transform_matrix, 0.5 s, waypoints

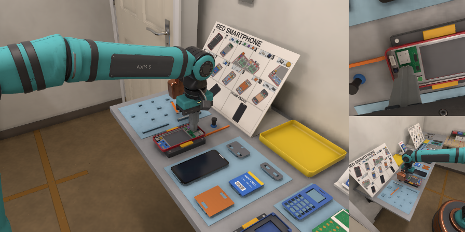R 725 -64 40, 0 0 -100, -98 17 0, 0. Camera 195 -589 594, 53 63 -57, 76 -65 0
matrix: -0.174 -0.985 -0.002 0.725 -0.985 0.174 0.003 -0.064 -0.002 0.002 -1.000 0.040; gripper: 0.000

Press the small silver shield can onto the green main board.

matrix: -0.174 -0.985 -0.002 0.725 -0.985 0.174 0.003 -0.064 -0.002 0.002 -1.000 0.034
